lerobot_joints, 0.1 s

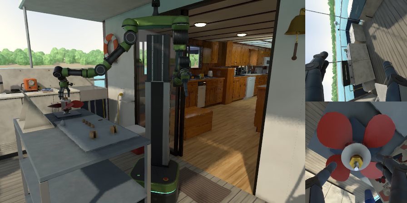R joints 64 38 56 -39 -105 -77, 277 -774 169, 0 -1 -100, 99 12 0, 93, tips 0 -56 145, 12 54 147, -12 55 147. L joints 13 -14 140 0 -98 0, 495 312 332, 91 20 -37, -36 -8 -93, 126, tips 0 75 145, 12 -74 147, -12 -74 147. Torso joints 798. Base. Camera 1697 360 456, -96 -22 -20, -23 97 0
{"right_j1.pos": 63.9, "right_j2.pos": 38.0, "right_j3.pos": 55.6, "right_j4.pos": -38.9, "right_j5.pos": -104.7, "right_j6.pos": -77.0, "right_grip.pos": 74, "right_thumb_x.pos": 0.0, "right_thumb_y.pos": -55.8, "right_thumb_z.pos": 145.4, "right_index_x.pos": 11.5, "right_index_y.pos": 54.4, "right_index_z.pos": 146.9, "right_middle_x.pos": -11.5, "right_middle_y.pos": 54.7, "right_middle_z.pos": 146.6, "left_j1.pos": 12.5, "left_j2.pos": -14.3, "left_j3.pos": 140.4, "left_j4.pos": -0.1, "left_j5.pos": -97.6, "left_j6.pos": 0.0, "left_grip.pos": 100, "left_thumb_x.pos": 0.0, "left_thumb_y.pos": 75.2, "left_thumb_z.pos": 145.4, "left_index_x.pos": 11.5, "left_index_y.pos": -74.0, "left_index_z.pos": 146.6, "left_middle_x.pos": -11.5, "left_middle_y.pos": -74.0, "left_middle_z.pos": 146.6, "t1.pos": 798.0, "forward.pos": 0.0, "left.pos": 0.0, "turn_left.pos": 0.0}

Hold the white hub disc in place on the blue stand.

{"right_j1.pos": 63.8, "right_j2.pos": 36.5, "right_j3.pos": 56.9, "right_j4.pos": -38.8, "right_j5.pos": -102.0, "right_j6.pos": -80.6, "right_grip.pos": 75, "right_thumb_x.pos": 0.0, "right_thumb_y.pos": -55.9, "right_thumb_z.pos": 145.3, "right_index_x.pos": 11.5, "right_index_y.pos": 54.8, "right_index_z.pos": 146.8, "right_middle_x.pos": -11.5, "right_middle_y.pos": 55.2, "right_middle_z.pos": 146.9, "left_j1.pos": 12.5, "left_j2.pos": -14.3, "left_j3.pos": 140.4, "left_j4.pos": 0.0, "left_j5.pos": -97.6, "left_j6.pos": -0.1, "left_grip.pos": 100, "left_thumb_x.pos": 0.0, "left_thumb_y.pos": 75.2, "left_thumb_z.pos": 145.4, "left_index_x.pos": 11.5, "left_index_y.pos": -74.1, "left_index_z.pos": 146.5, "left_middle_x.pos": -11.5, "left_middle_y.pos": -74.1, "left_middle_z.pos": 146.5, "t1.pos": 798.0, "forward.pos": 0.0, "left.pos": 0.2, "turn_left.pos": 0.0}
